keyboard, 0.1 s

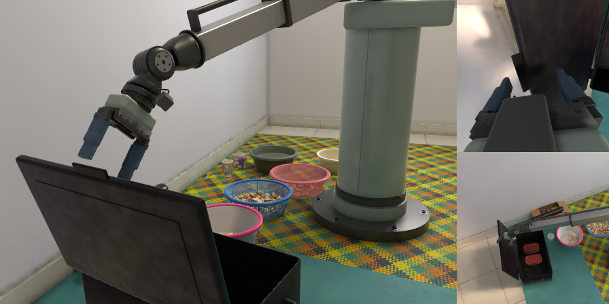R -227 218 696, -35 76 -54, 42 65 64, 92. Camera 766, -1 28 96, 100 3 0

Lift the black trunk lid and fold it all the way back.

> d6 r18 w9 z2
